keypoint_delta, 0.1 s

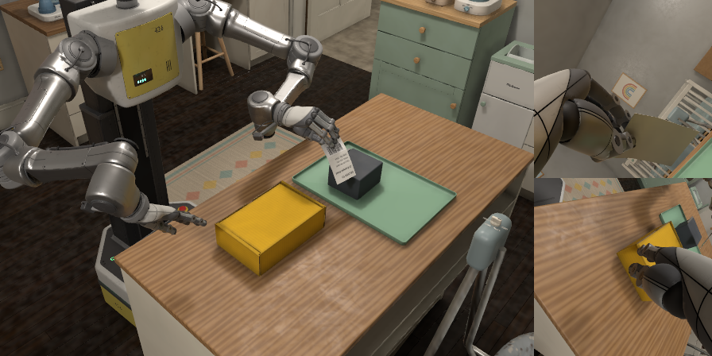R -231 840 803, 17 94 -29, 47 18 86, 39, tips 30 105 101, 28 155 105, 5 165 110, -19 157 105. L 164 793 1163, 77 56 -31, -34 77 55, 0, tips 18 -46 134, 25 -60 135, 6 -57 134, -11 -56 131. Base. Camera 1822, -1 62 79, 100 1 0

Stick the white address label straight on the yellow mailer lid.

R501500500497499497501501504t500500500i500500500m500501500r500499500 L500500500t496494498i500503499m501503499r500500500 B492541436
